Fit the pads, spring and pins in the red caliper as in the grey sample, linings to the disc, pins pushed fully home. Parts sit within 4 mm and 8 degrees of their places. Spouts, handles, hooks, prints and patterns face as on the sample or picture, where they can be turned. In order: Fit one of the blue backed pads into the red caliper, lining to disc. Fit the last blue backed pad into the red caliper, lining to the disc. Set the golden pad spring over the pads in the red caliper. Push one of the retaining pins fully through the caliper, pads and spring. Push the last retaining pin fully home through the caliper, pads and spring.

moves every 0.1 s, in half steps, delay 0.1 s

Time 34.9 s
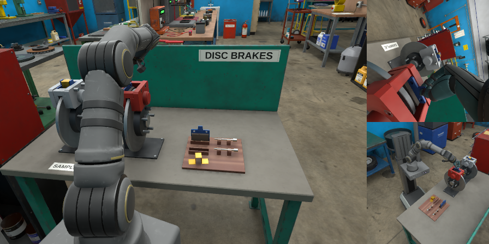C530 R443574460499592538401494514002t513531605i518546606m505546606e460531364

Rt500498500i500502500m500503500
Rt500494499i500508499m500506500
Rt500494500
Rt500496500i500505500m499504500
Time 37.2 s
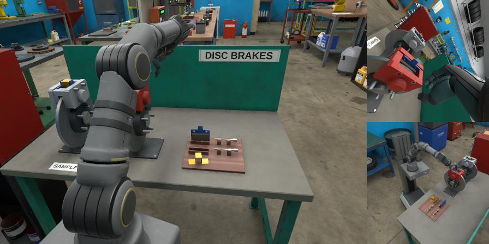C530 R471568462496597524418483555019t513523605i517555606m504555605e469533365

R590550507484546520500
R587554505484546518500
R585560505484544518500e518522518
R583566506484544518500
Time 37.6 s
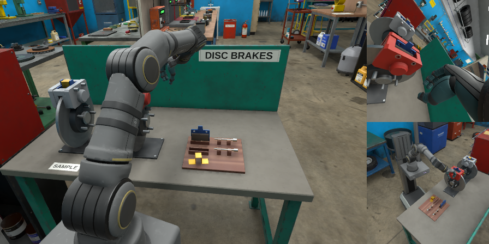C530 R484575463491598518436481574019t513523605i517555606m504555605e473535367

R579572506484544518500
R575576507484546518500
R575578507484546518500
R573580507484546518500
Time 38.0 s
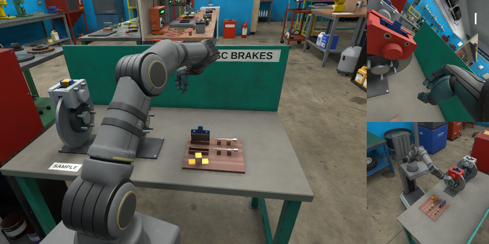C530 R496586463485598512457483589019t513523605i517555606m504555605e476539370

R571584507484544518500
R567588506484544518500
R559590505484544518500
R549590504484546518500
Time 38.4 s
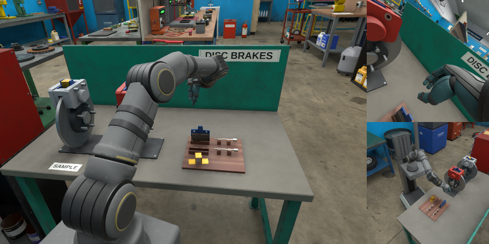C530 R507599464477597508481488597019t513523605i517555606m504555605e480545373

R536584501484542518500
R524576501486538516500
R516560500489530511500
R508542501493522507500
